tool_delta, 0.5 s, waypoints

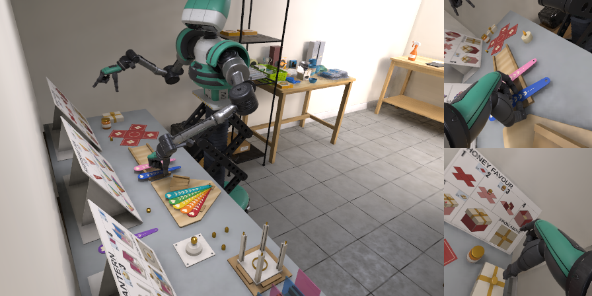R -594 539 1553, -28 95 -12, -84 -30 -45, 72, tips 15 -12 123, 15 106 124, 6 44 75, -10 40 67, -21 39 59. L -214 736 1068, -1 100 1, 53 1 -85, 10, tips 17 -28 106, 18 -63 107, 6 -43 72, -10 -40 64, -22 -40 58. Base. Camera 747, 3 49 87, 100 -6 0

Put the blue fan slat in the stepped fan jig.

R500500500500500500499t500500500i500500500m500499500r500500500l500500500 L500500497500500500491t501491498i502508498m500499496r500498495l501499497
